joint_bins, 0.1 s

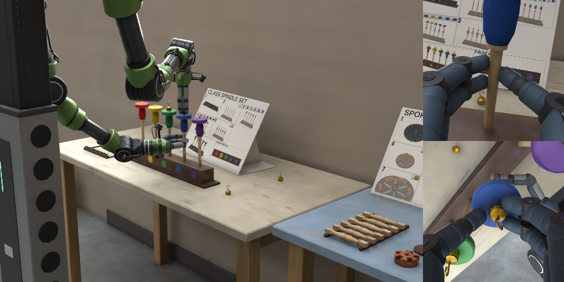R joints -27 22 86 10 -71 164, 589 54 264, -2 -3 -100, -74 -67 3, 15, tips 0 -16 145, 12 17 146, -12 16 146. L joints -19 0 53 147 -42 -65, 579 51 145, 100 -1 0, -1 -100 0, 6, tips 0 13 145, 12 -11 146, -12 -11 147. Torso joints 773. Base. Camera -946 -1530 740, 70 66 -26, 68 -73 0

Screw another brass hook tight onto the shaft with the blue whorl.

132 131 123 151 117 89 31 128 128 128 128 128 128 128 128 128 135 129 127 109 119 142 0 128 128 128 128 128 128 128 128 128 128 128 128 128
